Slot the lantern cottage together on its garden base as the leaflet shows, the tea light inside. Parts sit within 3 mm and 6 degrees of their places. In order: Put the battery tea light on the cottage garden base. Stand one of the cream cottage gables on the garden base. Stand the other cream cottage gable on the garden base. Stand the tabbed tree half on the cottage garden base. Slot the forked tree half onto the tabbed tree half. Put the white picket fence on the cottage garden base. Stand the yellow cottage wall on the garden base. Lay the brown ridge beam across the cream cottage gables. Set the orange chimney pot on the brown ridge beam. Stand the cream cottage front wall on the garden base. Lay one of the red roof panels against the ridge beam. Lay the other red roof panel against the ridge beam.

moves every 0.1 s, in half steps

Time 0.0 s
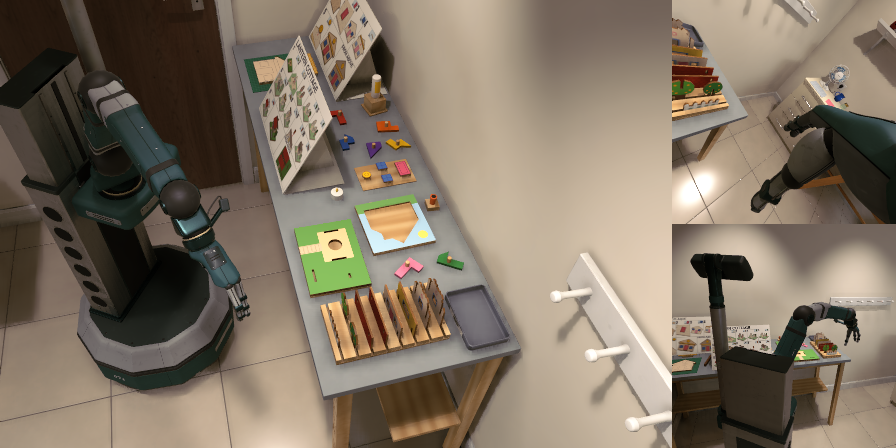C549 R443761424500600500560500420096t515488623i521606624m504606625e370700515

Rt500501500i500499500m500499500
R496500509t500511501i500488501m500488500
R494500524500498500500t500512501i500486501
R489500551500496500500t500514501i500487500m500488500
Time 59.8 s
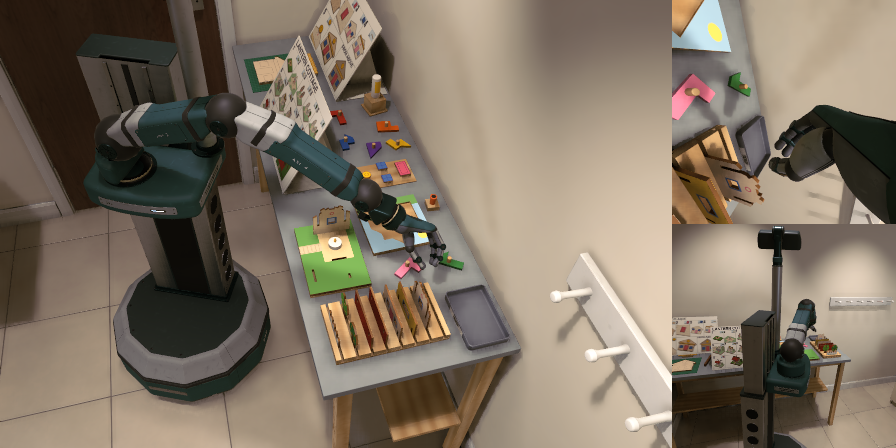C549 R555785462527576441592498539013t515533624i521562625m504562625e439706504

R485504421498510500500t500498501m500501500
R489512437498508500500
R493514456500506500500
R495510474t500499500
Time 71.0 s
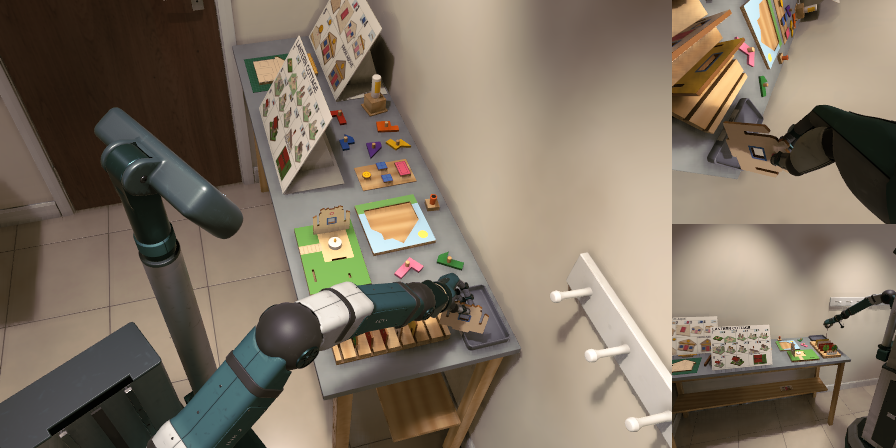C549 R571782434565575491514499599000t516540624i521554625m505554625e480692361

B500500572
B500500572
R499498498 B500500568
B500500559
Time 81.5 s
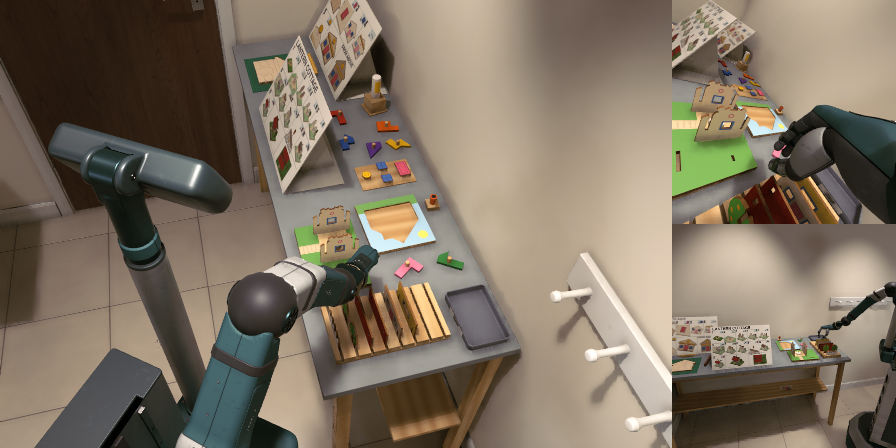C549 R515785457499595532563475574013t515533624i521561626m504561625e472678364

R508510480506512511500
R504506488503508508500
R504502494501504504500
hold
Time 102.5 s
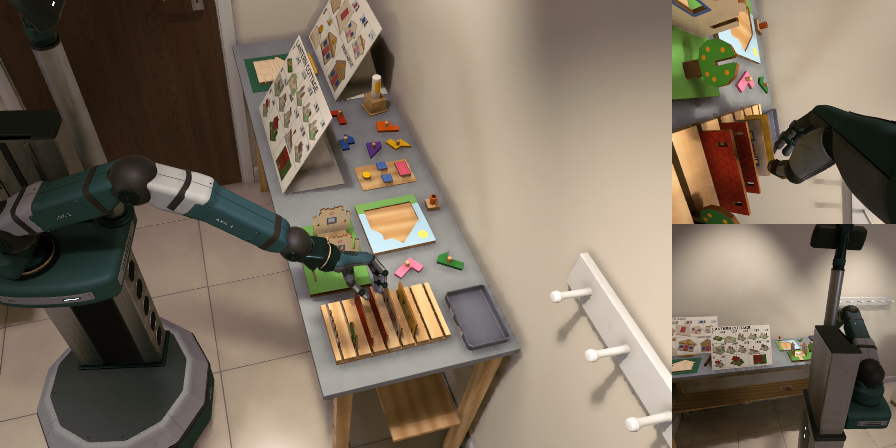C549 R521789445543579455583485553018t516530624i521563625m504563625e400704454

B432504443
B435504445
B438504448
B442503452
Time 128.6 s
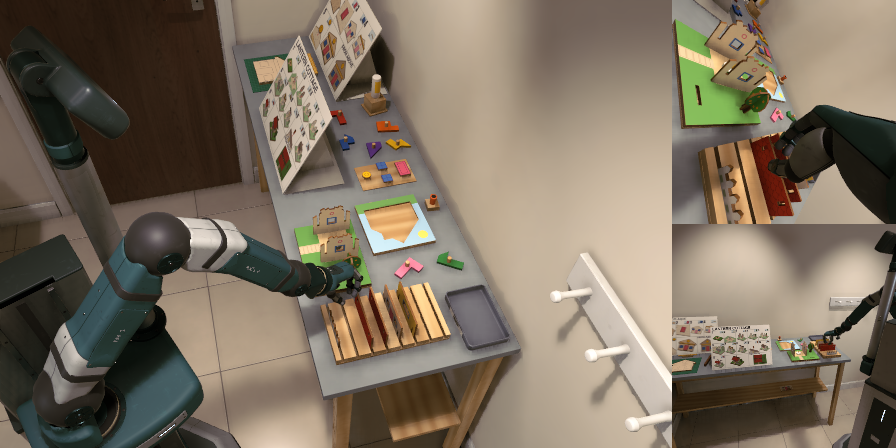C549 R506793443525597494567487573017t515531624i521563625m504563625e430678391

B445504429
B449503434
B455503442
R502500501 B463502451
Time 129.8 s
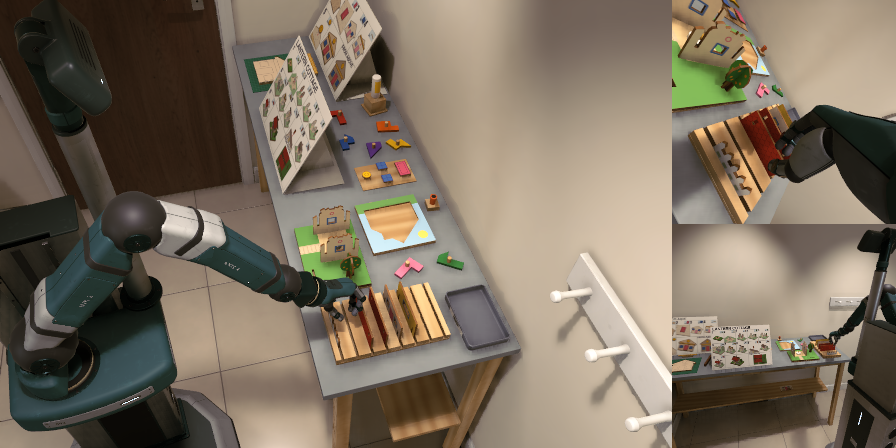C549 R506793433523597488583487554017t515531624i521563625m504563625e418678402

R494510499506508505500t500507499i500496499m500499500
R488516501509512509500t500502500i500499500m500500501
R484522501512516512500t500498500m500499500
R482526500515520514500
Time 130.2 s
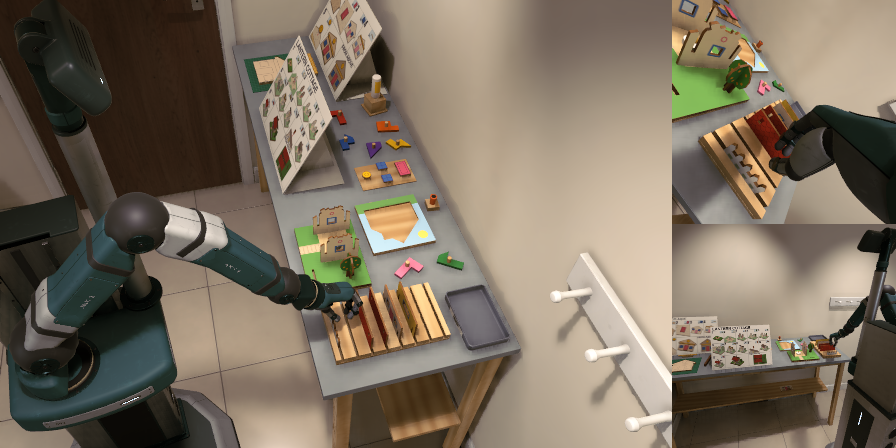C549 R503797434515599494589489545013t515533624i521561625m504562625e419679403

R482528500515522514500
R484524501515518511500
R487520500511514510500
R489514499508510506500
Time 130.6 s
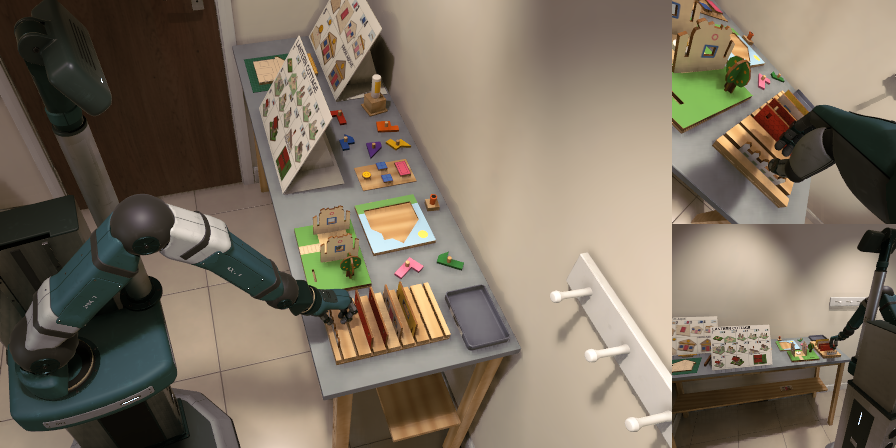C549 R500802434507600502594493533015t515532624i521562625m504562625e421680403

R494508499505506504500
hold
hold
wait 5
R500512500
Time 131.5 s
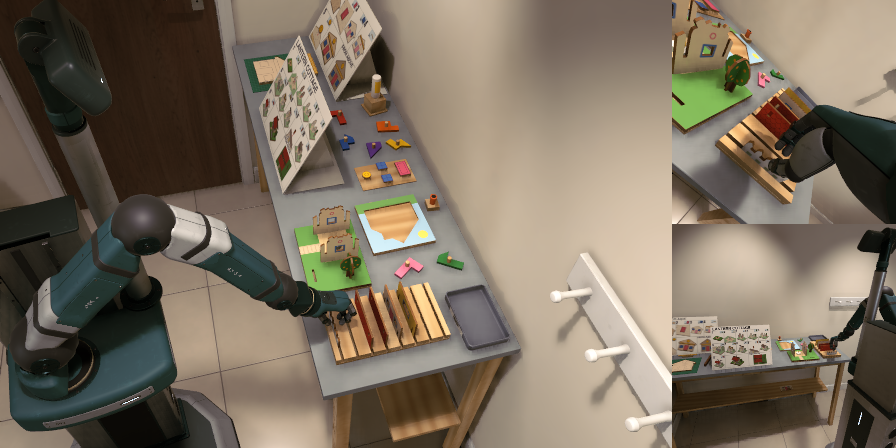C549 R499802434506600503595494531015t515532624i521562625m504562625e421681403

R500526500
R500538500
R500542500
R498534499
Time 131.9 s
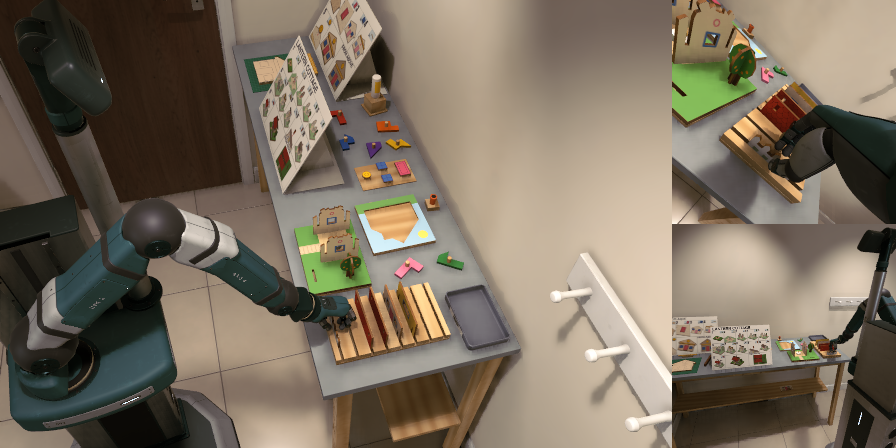C549 R499809434506600503595494531015t515532624i521562625m504562625e425685405

R498520499
R500508500
hold
R500500500
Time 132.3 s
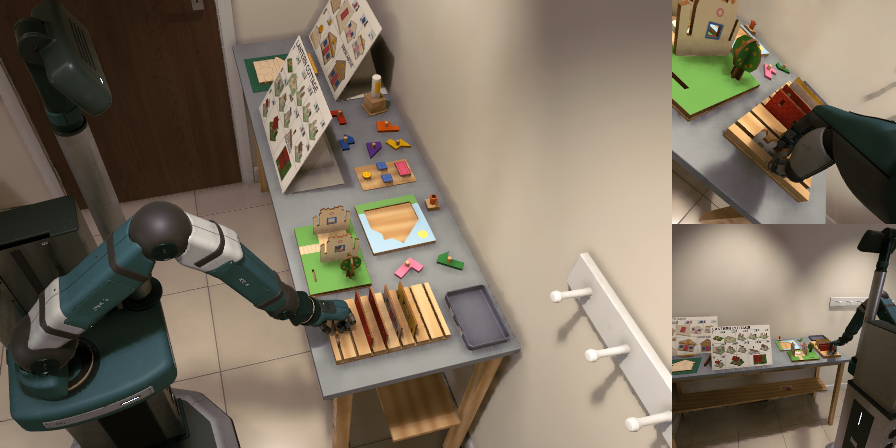C549 R499812434506600503595494531015t515532624i521562625m504562625e426687405

hold
Rt500504500i500496500m500496500
hold
Rt500504500i500495500m500496500
Rt500504500i500495500m500496500
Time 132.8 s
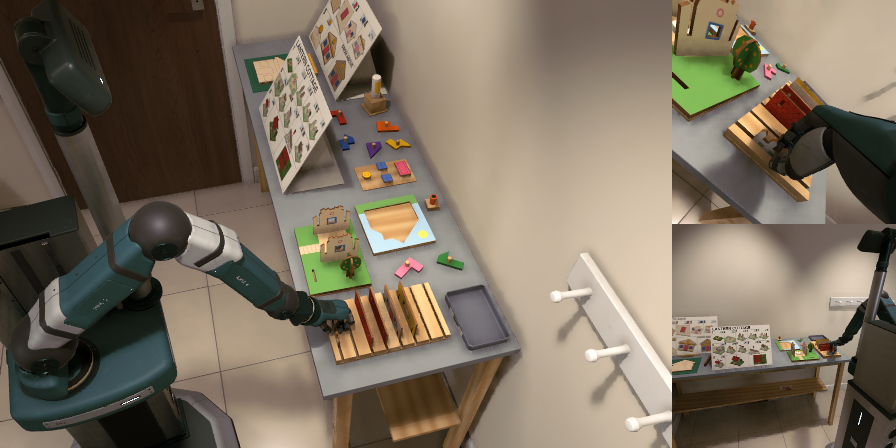C549 R499812434506600503595494531008t515534624i521558625m504558625e426686405

Rt500505500i500495500m500496500
Rt500506500i500495500m500496500
Rt500507499i500500499m500495500
Rt500508499i500500499m499500500
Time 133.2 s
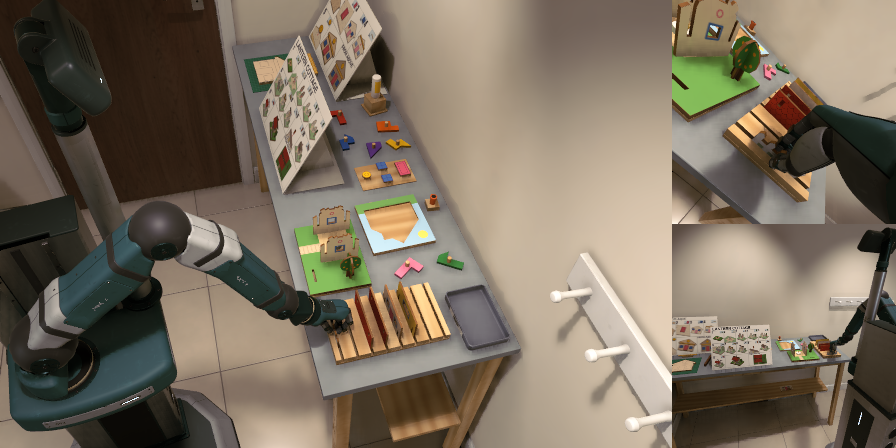C549 R499812434506600503595494531002t515537625i521555626m504554626e426686405

Rt501511496i500491497m500497498
Rt503524490i499482494m501493496
Rt504534482i498474488m501488493
Rt504534482i497475487m501488493
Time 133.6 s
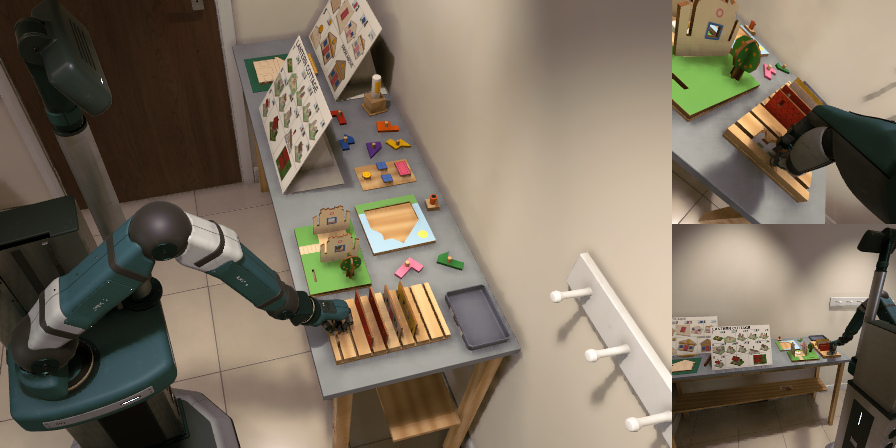C549 R499812434506600503595494531000t515540624i522553626m504553625e426686405

R498500499t504534482i497474487m501488494
R500488500m500488494
R500476500
R500462500
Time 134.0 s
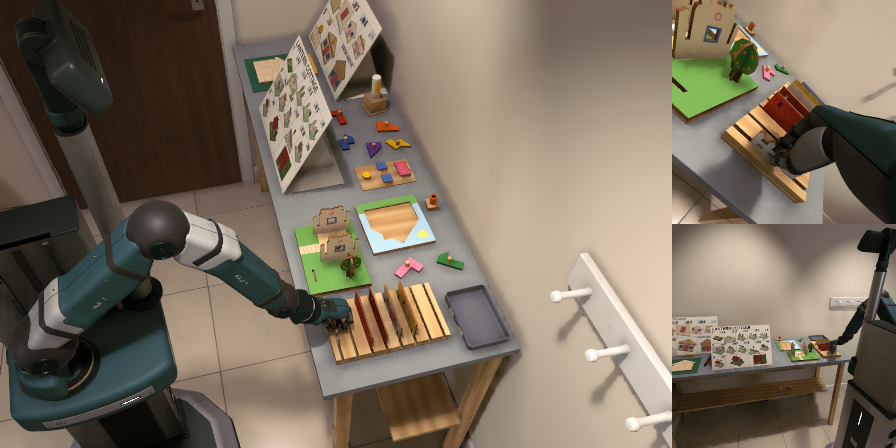C549 R500810434506600503595494531000t515539624i521553626m503553625e425685405

R498452499
R500438500
R498428504
R496440513500498500500
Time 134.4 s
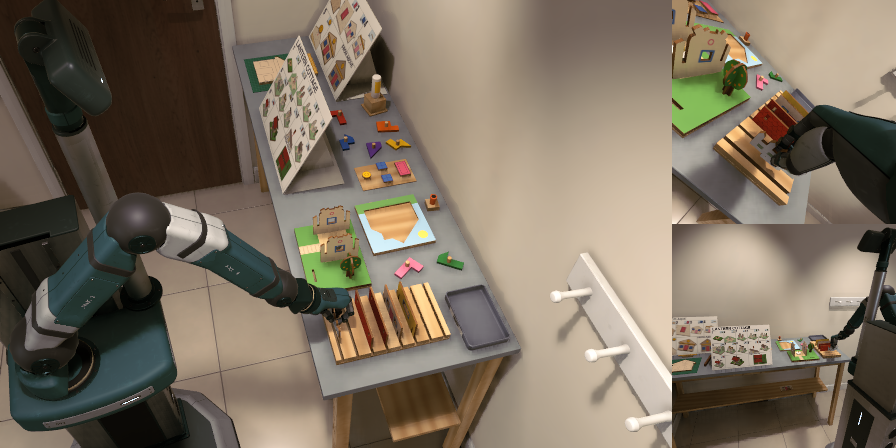C549 R499798434506600503595493531000t515539624i521553626m502553625e418678403

R492462521499496502500
R494486522499494502500
R495500520
hold
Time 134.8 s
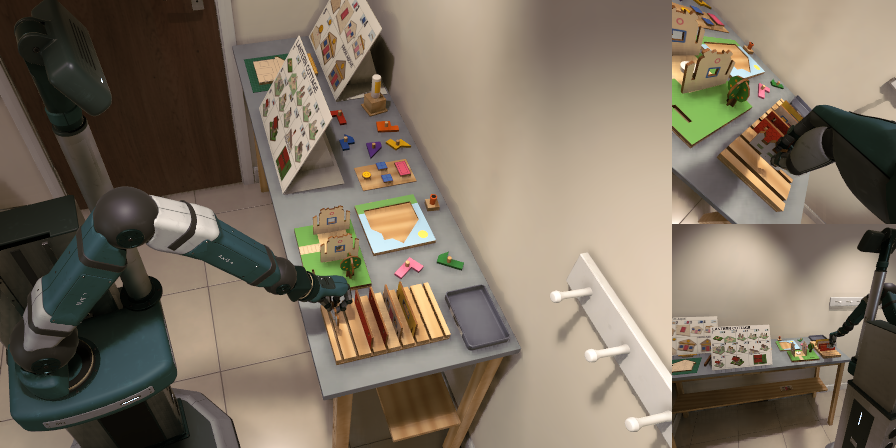C549 R498793438505600503594494534000t515539624i521553626m502553625e415676403

hold
hold
Rt506534482i498475486
hold
hold
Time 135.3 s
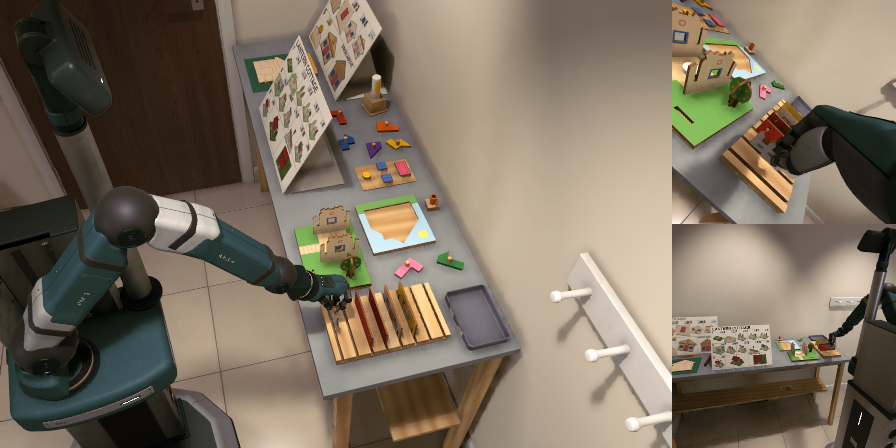C549 R498793439505600503594494534000t515539625i521553626m502553625e415676403

hold
hold
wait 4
B496500498
B486500491
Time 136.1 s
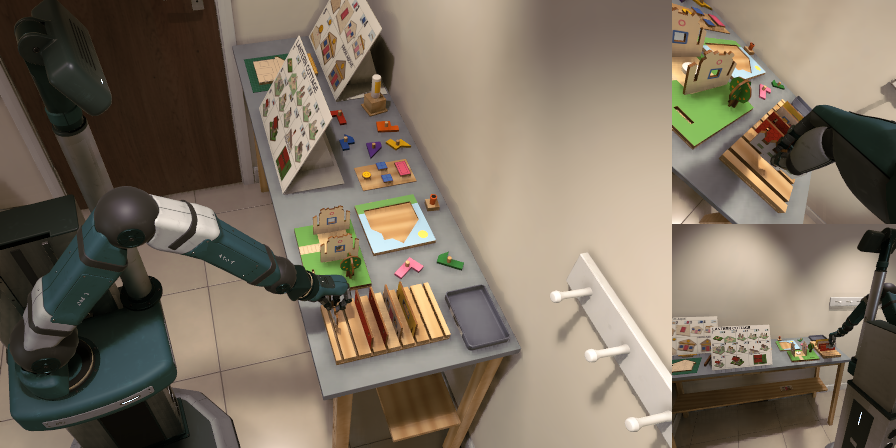C549 R498793439505600503594494534000t515539624i520553626m502553625e415676404

B471500481
B456501472
B446502465
B440502461
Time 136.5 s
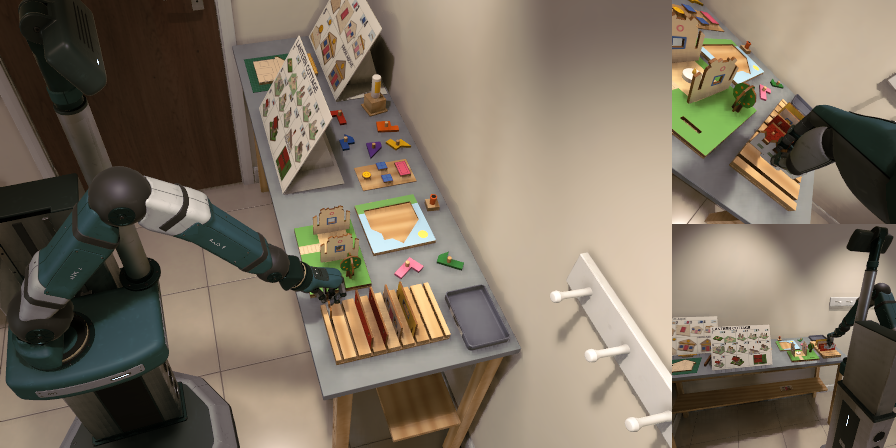C549 R495793444505600502597494525000t515539624i520553626m502553625e410676415

R501500498 B440502462
B444502464
B452501469
B465501478
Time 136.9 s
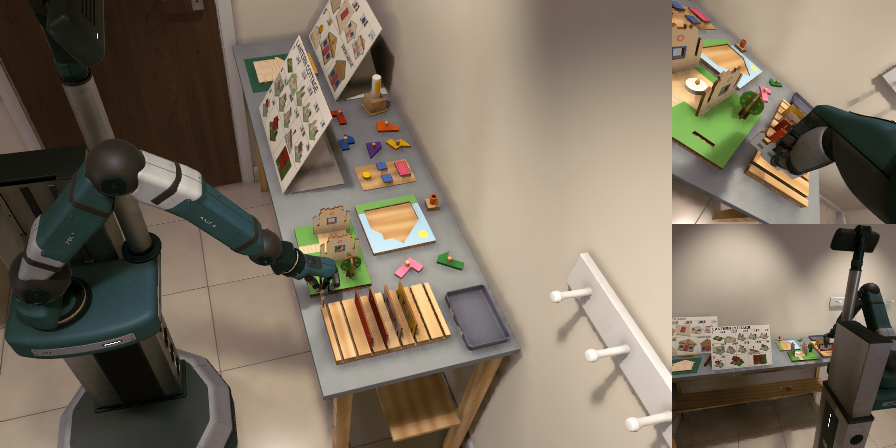C549 R491793452506600502599494516000t515539624i520553626m502553625e404676431

B480500487
R500500498
hold
hold
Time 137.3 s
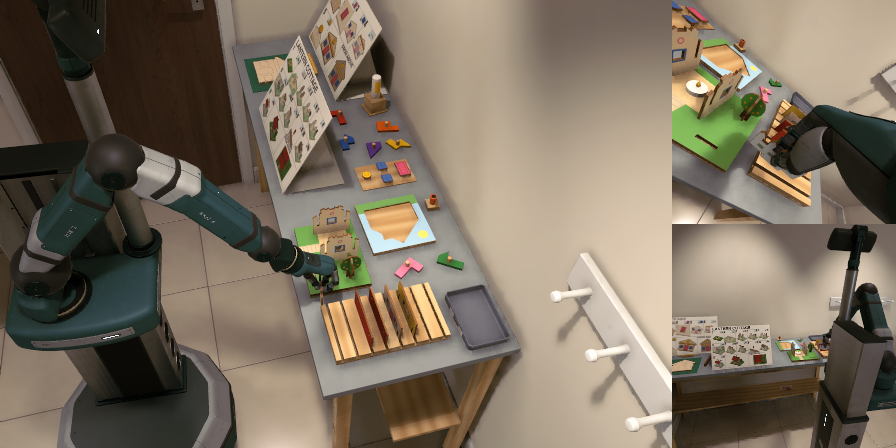C549 R491793453506600502599494514000t515539624i520553626m502553625e403676435

hold
R497504514500498500500
R493512527500496500500
R489522551502492500500
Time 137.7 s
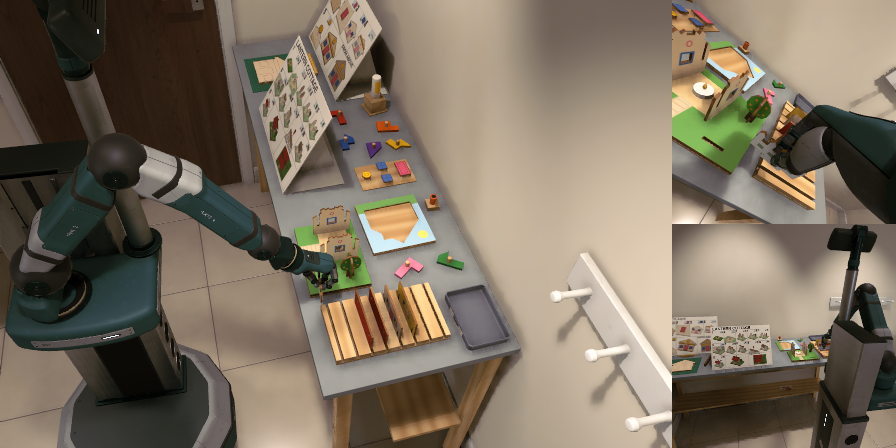C549 R490795456505600502598494517000t515539624i520553626m502553625e403677436

R485530568502488500500
R484534581502486500500
R484538583502486500500
R485538568502488500500
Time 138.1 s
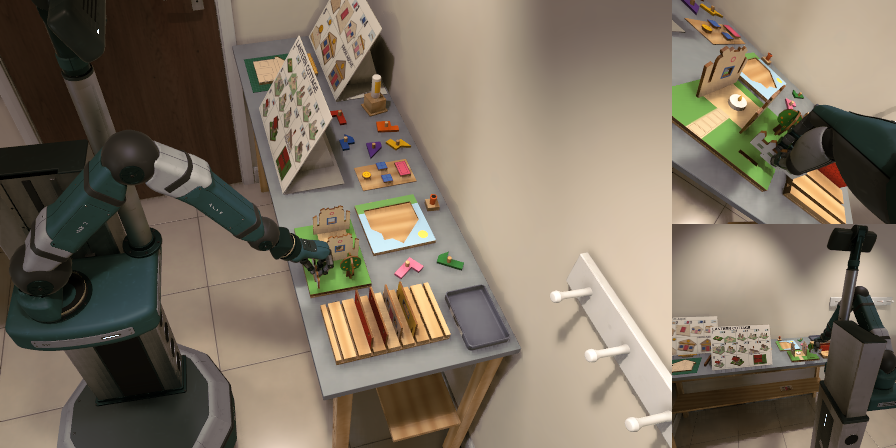C549 R487803472505600504596495526000t515539624i520553626m502553625e407681443

R490538547502492500500
R494532525
R498522510
R498512501
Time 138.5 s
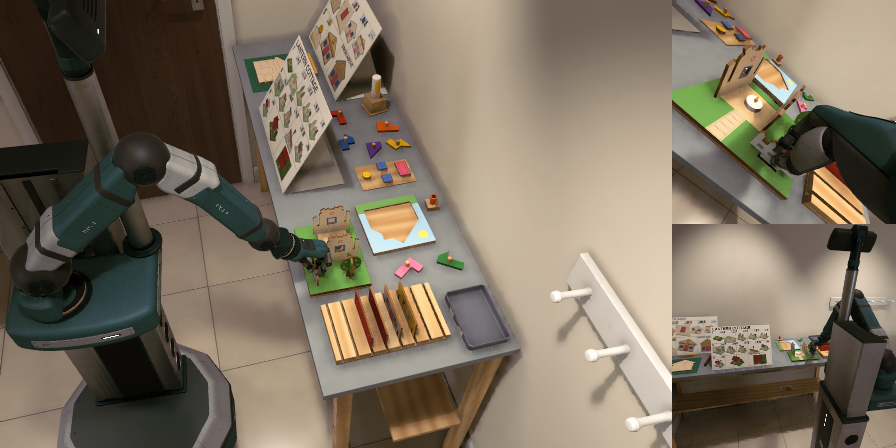C549 R486809476504600504596495528000t515539624i520553626m502553625e410685447

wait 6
R500500500
hold
R500502500
R500504500
R500504500
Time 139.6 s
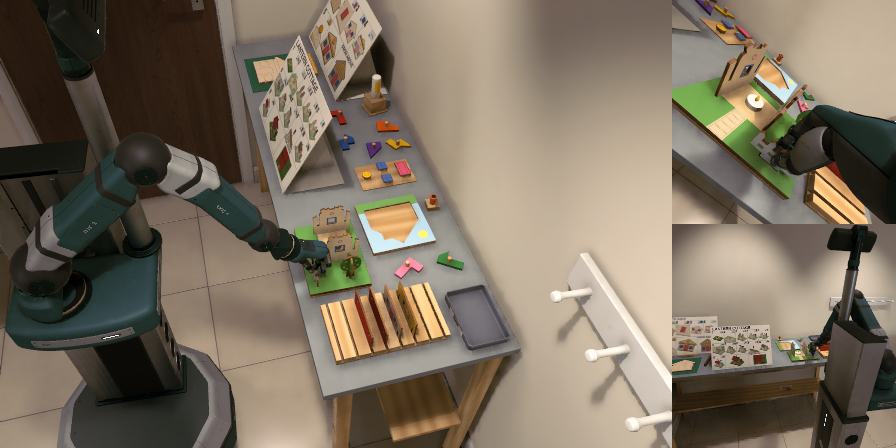C549 R486809477504600505596495528000t515539624i520553626m502553625e410686447

R500504500
hold
hold
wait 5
R500502500
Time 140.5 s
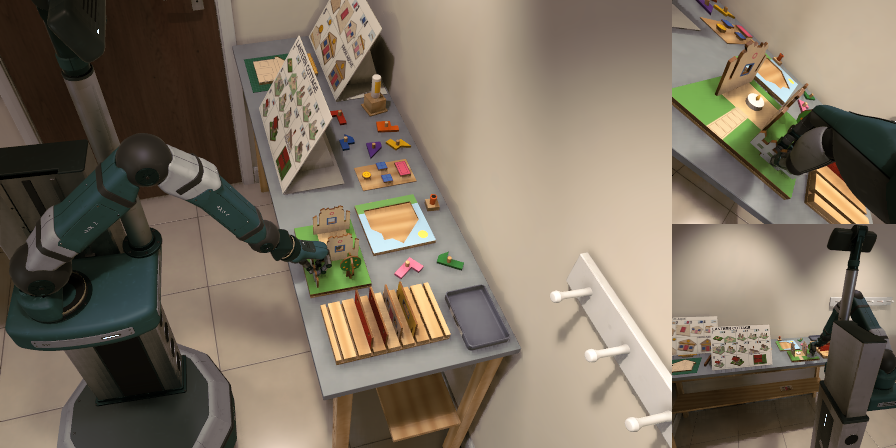C549 R486810477504600505596495528000t515539624i520553626m502553625e411686447

R498504501
R498508501
R500510500
R500508500
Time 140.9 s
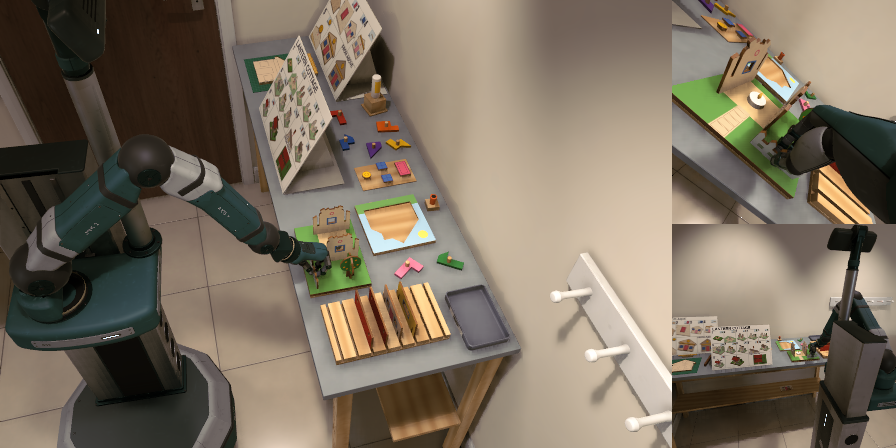C549 R486812477504600505596495528000t515539624i520553626m502553625e411687447

hold
hold
hold
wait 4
Rt503518493i499487494m501494497
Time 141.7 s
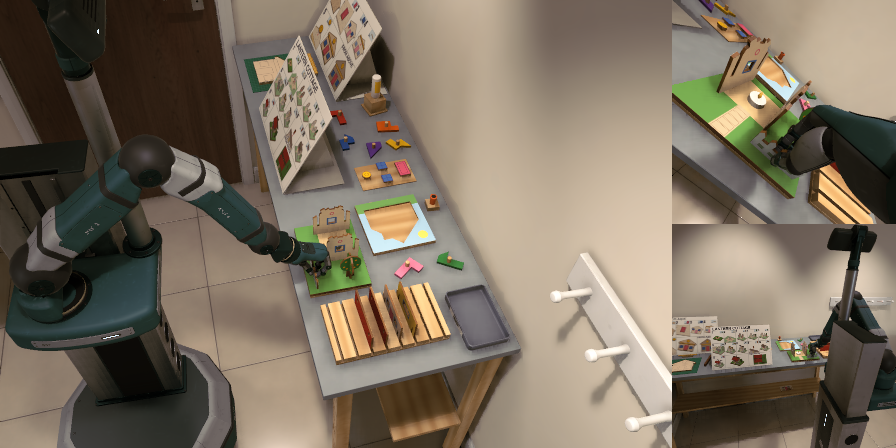C549 R486812477504600505596495528000t515539624i520553626m502553625e411687447

Rt501500500i500499500m500499500
Rt500498500i500502500m500502500
Rt500497500i500504500m500504500
Rt500494500i500509500m500508500
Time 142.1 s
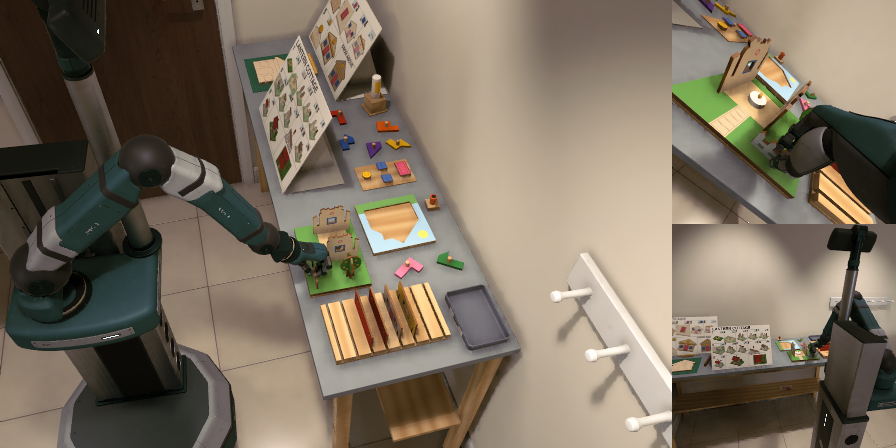C549 R486812477504600505596495528005t515536625i520556626m502556625e411687447

Rt501495499i501507499m501507500
Rt500498499i501503499m501504500
Ri501500500m501501500
Rt500501500
Rm501500500
R500490500
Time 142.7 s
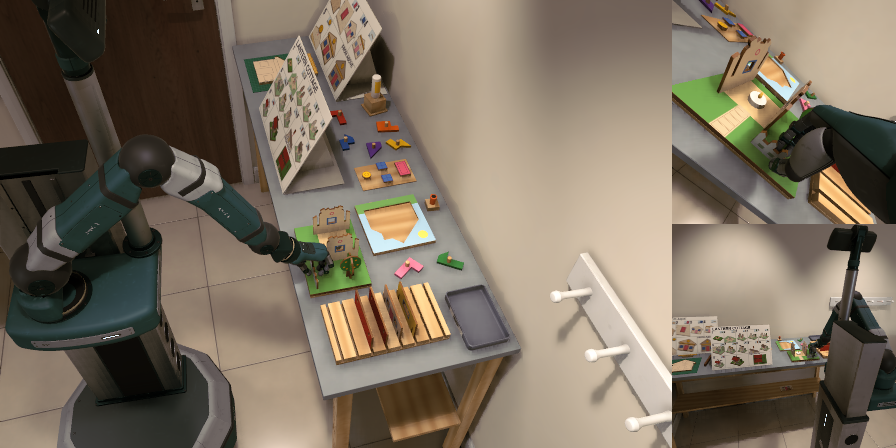C549 R486812477504600505596495528013t515533624i521561626m504561625e411687447

R500474500
R502454499
R509436498499498498500
R522422495495494497500
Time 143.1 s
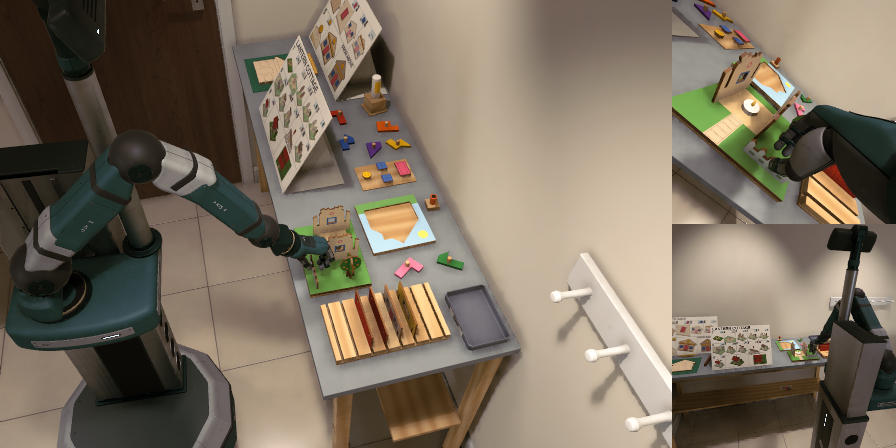C549 R487803477505600504596494528013t515533624i521561626m504561625e407682446

R541414492491490496500
R564422489485486494500
R586446486482482491500
R599472483478478490500
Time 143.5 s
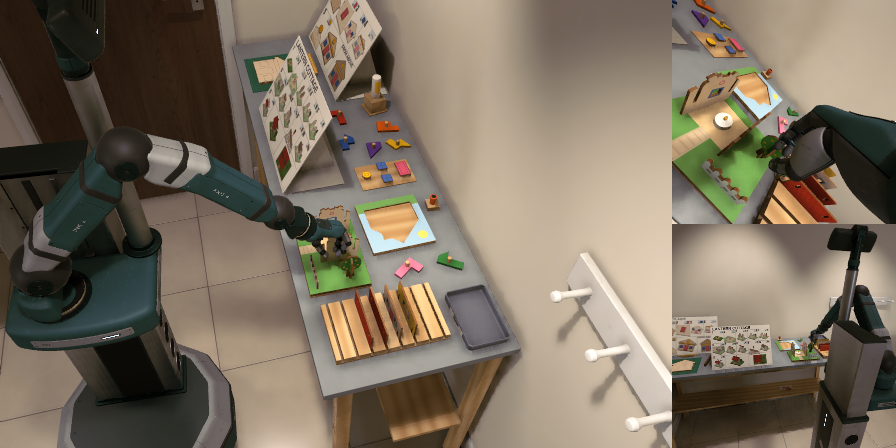C549 R499788474509599495592493538013t515533624i521561626m504561625e405680443

R606490481476476488500
R597500481476478488500
R582508485480482489500
R554514489487488493500
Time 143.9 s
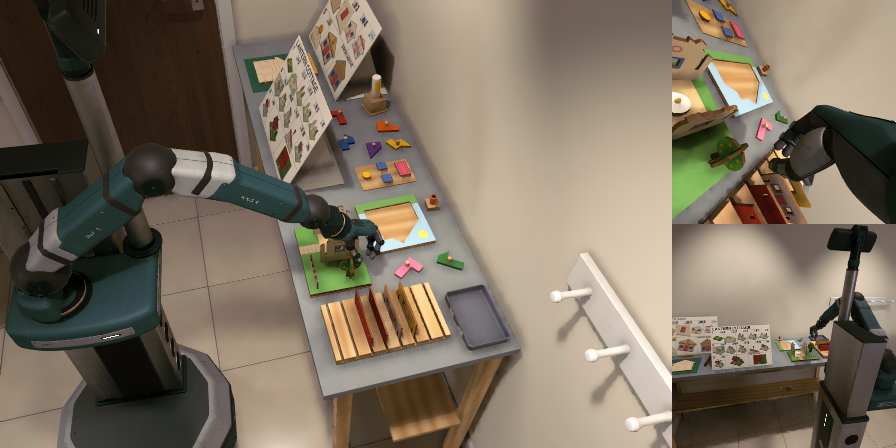C549 R520787470518597481585495553013t515533624i521561626m504561625e415690443

R526522494493494496500
R507518498
hold
R498502500500500498500
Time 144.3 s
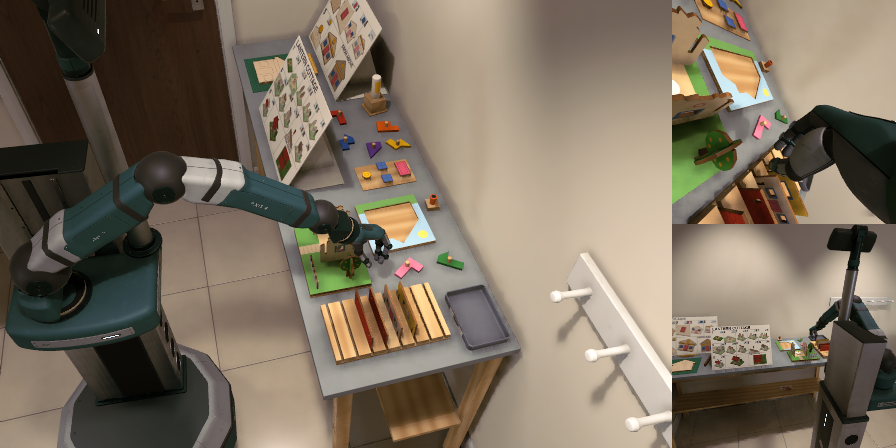C549 R523790469520596479583495555013t515533624i521561626m504561625e418694443

hold
hold
R500500500 B496500497
B485500485
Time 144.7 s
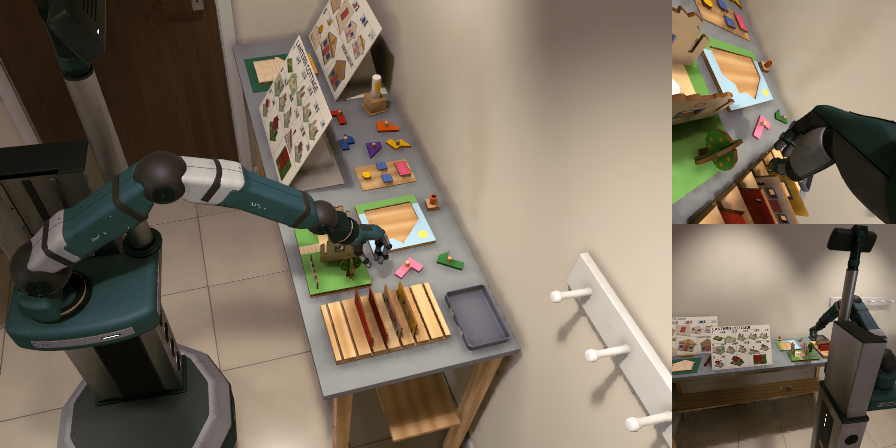C549 R523791469521596479583494555013t515533624i521561626m504561625e418694444

B470501468
R500500502 B455502451
R500500498 B446503442
B442503439
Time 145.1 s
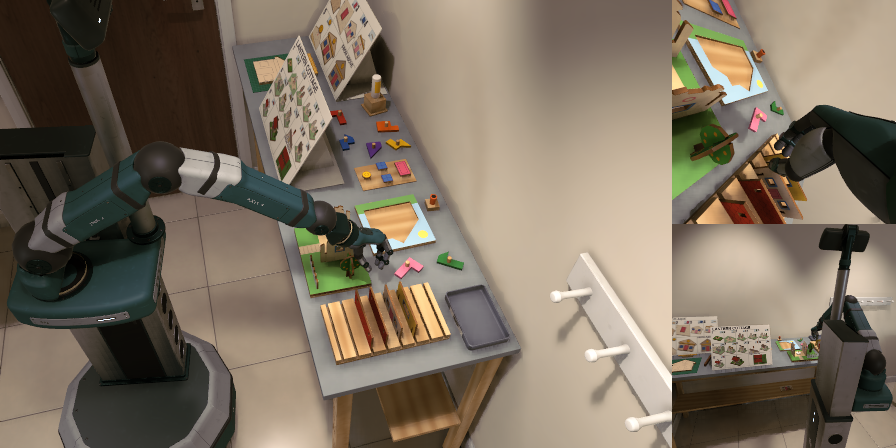C549 R523791465518596477589494545013t515533624i521561626m504561625e416694452

B444503440
B449503446
B460502458
B475501475
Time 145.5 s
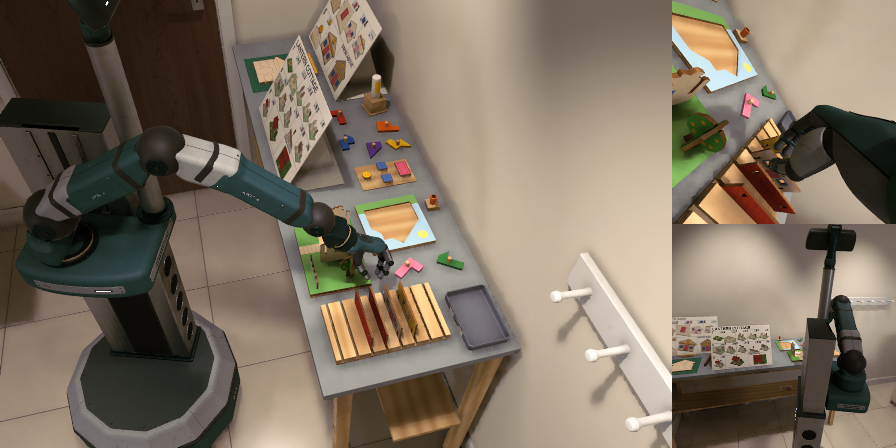C549 R523791459514595474595495531013t515533624i521561626m504561625e414694462

R498500500
R498500500
hold
hold
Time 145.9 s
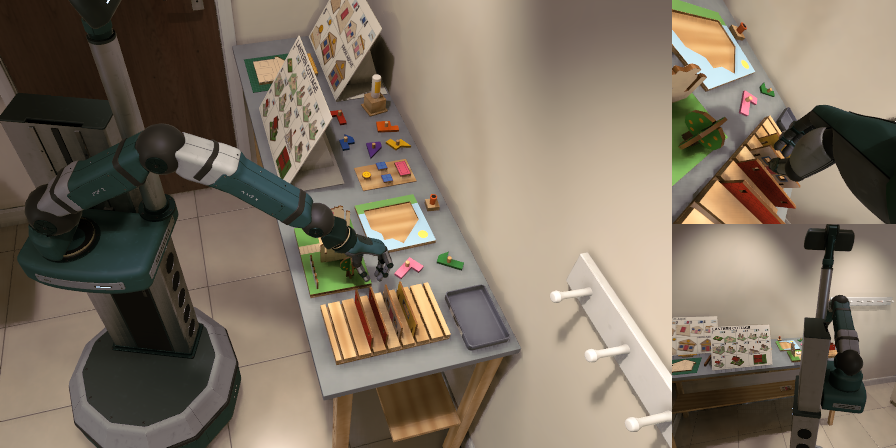C549 R522791458514596474595494530013t515533624i521561626m504561625e414694463

hold
R500498498
hold
hold
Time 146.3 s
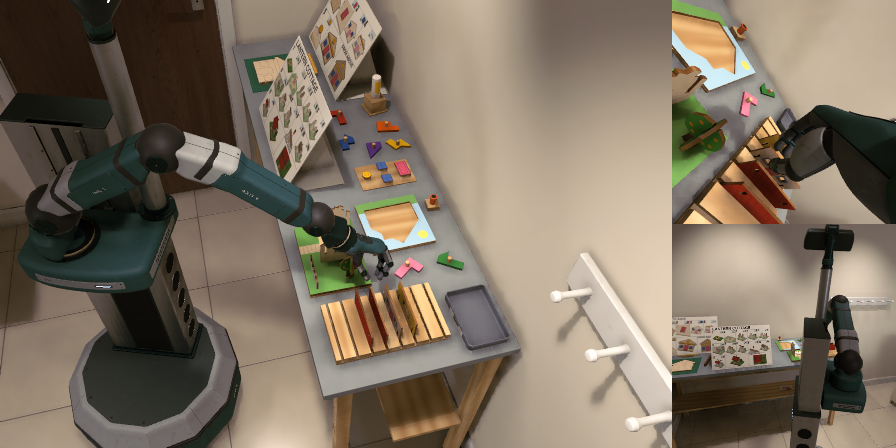C549 R522791459514596474595494530013t515533624i521561626m504561625e414694463

hold
R510500496t500499500i500501500m500501500
R524500491498500500500
R539500484496498500500
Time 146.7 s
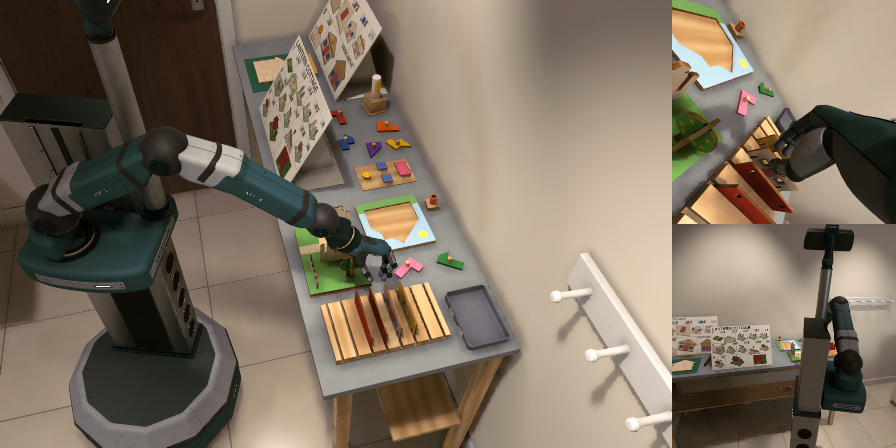C549 R526791458514595473595495530014t515532624i521562626m504562625e415696463

R553500480496498498500
R561506475494498498500
R563512475494496498500
R553518480
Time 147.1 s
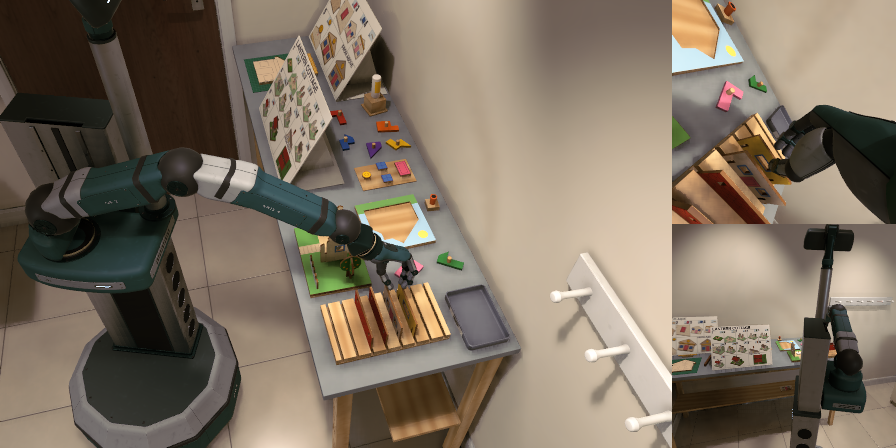C549 R538792453514594470594496532015t515532624i521562626m504562625e422708461

R537522484496498498500
R524520489
R514514493
R506508498
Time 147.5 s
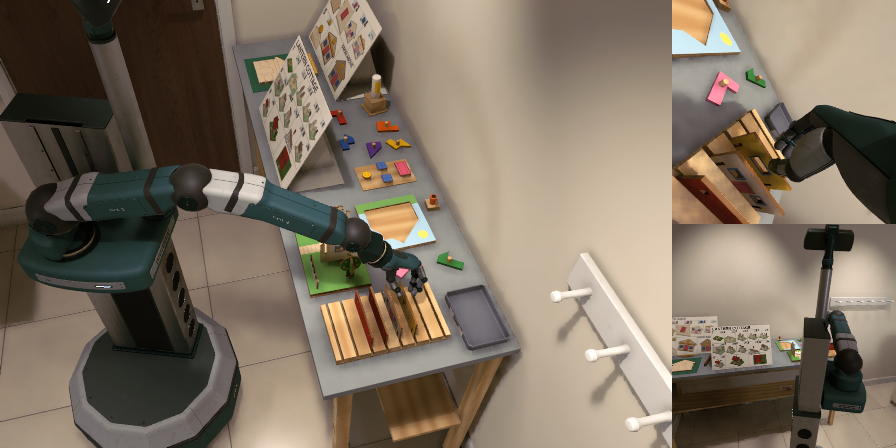C549 R543796451515594469594496533015t515532624i521562626m504562625e425718460

hold
hold
hold
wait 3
R500514500
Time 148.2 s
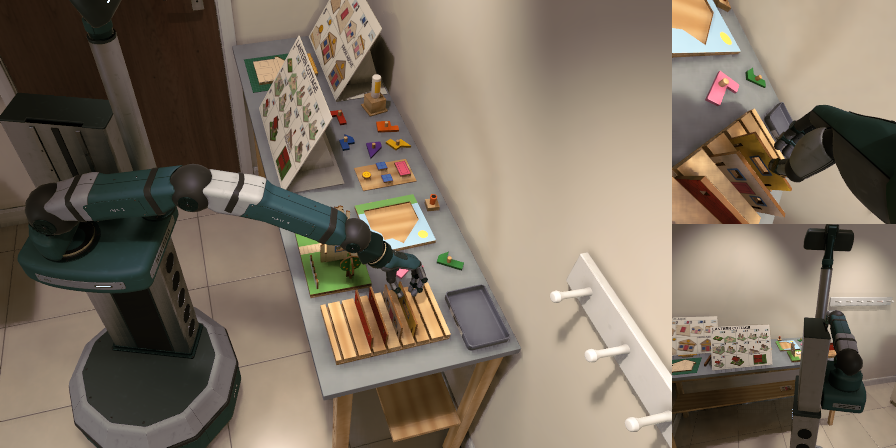C549 R543796451515594469594496533015t515532624i521562626m504562625e425718460

R500530500
R502534500500500502500
R502524500
R498514502
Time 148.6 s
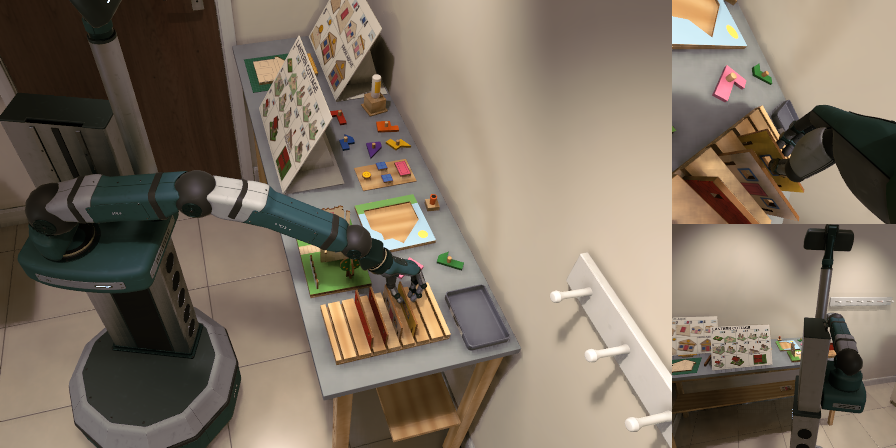C549 R543803451514594469594497533015t515532624i521562626m504562625e427722460

hold
hold
hold
Rt500504500i500494500m500496500
hold
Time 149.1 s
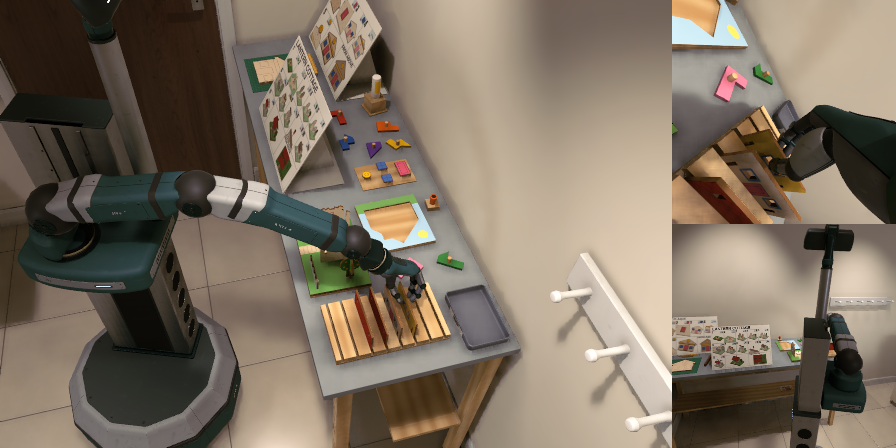C549 R543803451514594469594496533010t515534624i521559626m504560625e427722460

Rt500504500i500494499m500495500
Rt500504500i500494499m500495500
Rt500504500i500495500m500495500
R500500500t500499500i500501500m500495500
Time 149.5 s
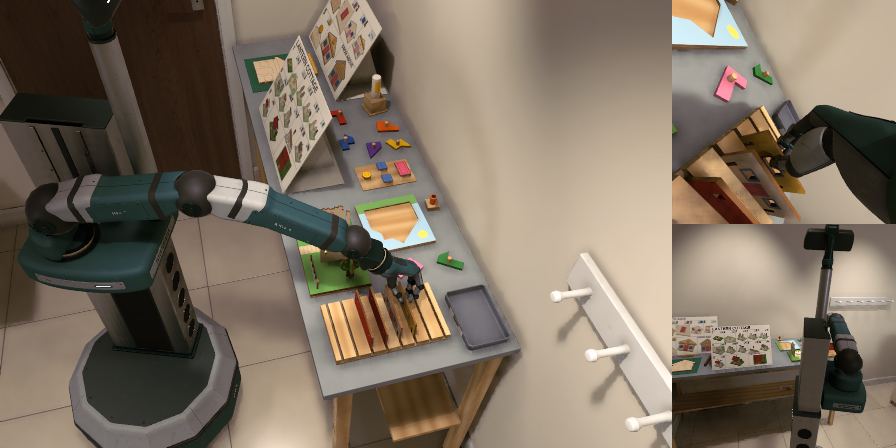C549 R543803451515594469594496533002t515537625i522554626m504554625e427722460

Rt500501500i499499500m499500500
Rt501514495i499491496m500497498
Rt503528488i498482492m501493496
Rt505534482i498477488m501489494
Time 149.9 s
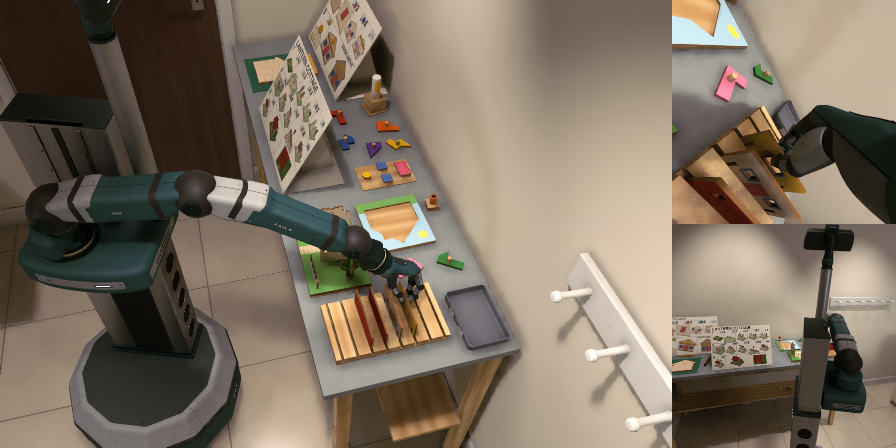C549 R543803451514594469594497533000t514539624i517553625m504553625e427723460

R500496500
R500486500t505532483i501477488
R498472500i499477488
R498458500
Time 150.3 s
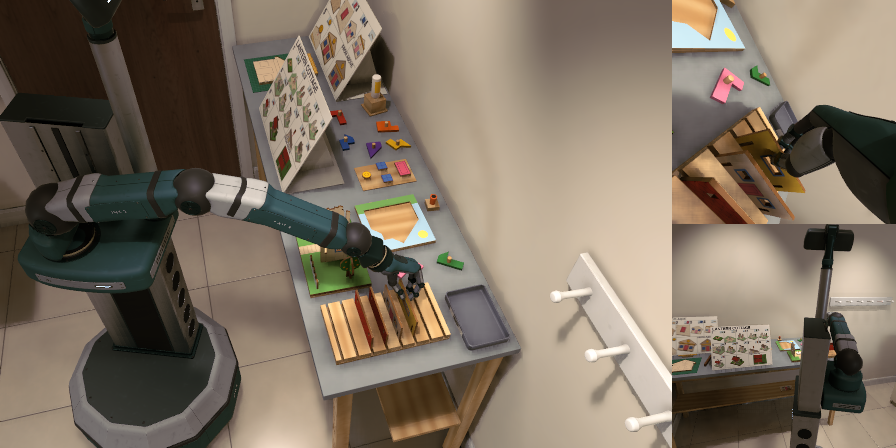C549 R543799451515594469594496533000t516540623i521553625m504553625e426721460

R498446500
R494428500
R486414499
R462418496
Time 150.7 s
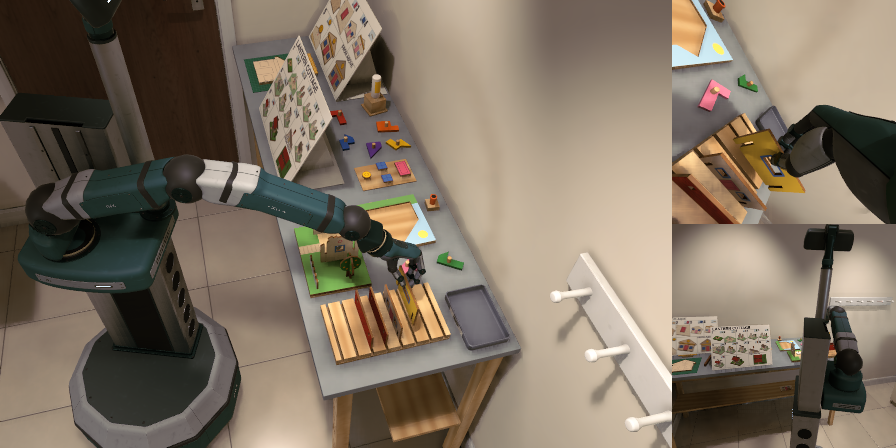C549 R541784451515594469594496533000t516540623i521553625m504553625e423712460

R438436495500502500500
R432458495
R440474494500502502500
R460488496
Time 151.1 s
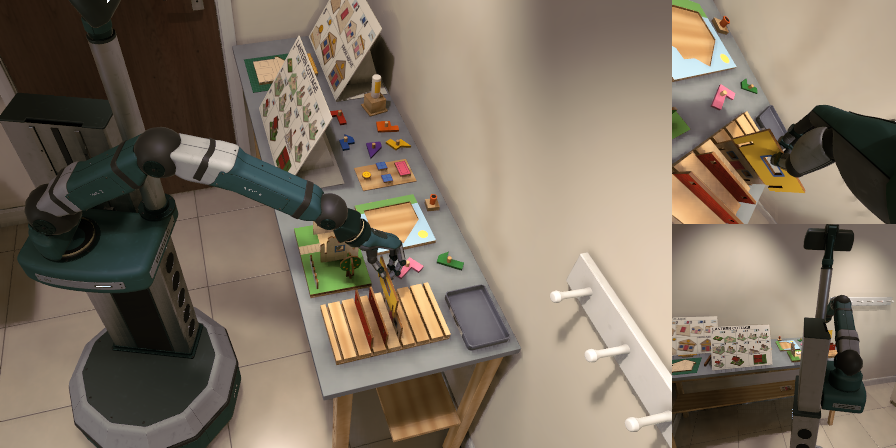C549 R528776450515594469595496532000t516540623i521553625m504553625e414694460

R476494497t503531484
R488498498
hold
R500498498
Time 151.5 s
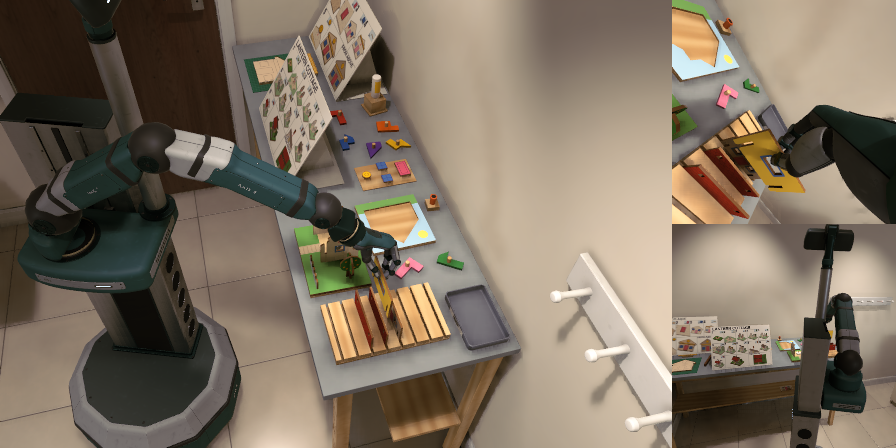C549 R526776449514594469595497532000t516540624i521553625m504553625e412691460

hold
hold
hold
Rt504531484
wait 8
B497500500
B488500500
